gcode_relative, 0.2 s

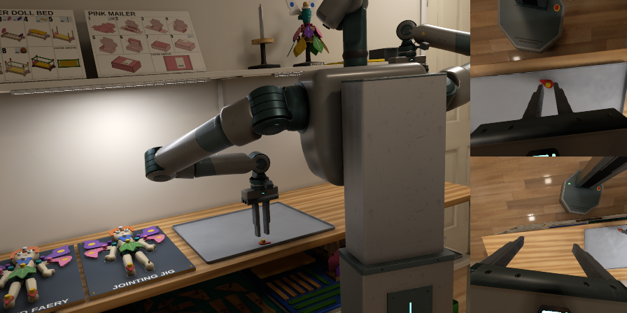R 420 -405 1251, 0 0 -100, 0 100 0, 128. L 383 203 829, 0 1 -100, -30 95 1, 26. Base. Camera -920 519 1356, 97 -18 -18, -19 -98 -8

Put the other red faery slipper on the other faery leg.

T2 G91 G1 X0.2 Y0.2 Z-11.0
